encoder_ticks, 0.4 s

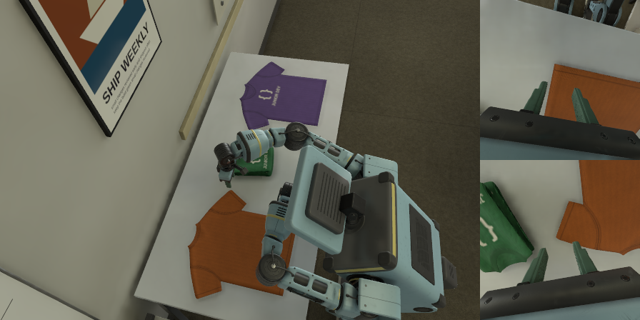R joints 141 25 -97 60 -78 96 -142, 666 -217 127, 0 0 -100, 6 100 0, 46. L joints 139 -2 -88 99 102 -90 97, 379 -99 89, 0 0 -100, 8 100 0, 46. Torso joints 246. Base. Camera 302 623 1638, 19 -52 -83, -98 -19 -10
3653,2332,945,2725,1157,3136,431,46,3627,2020,1048,3179,3210,1029,3156,46,246,0,0,2048

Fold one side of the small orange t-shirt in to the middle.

3621,2318,941,2727,1144,3105,444,40,3607,2021,1030,3190,3188,1044,3163,41,246,0,0,2048
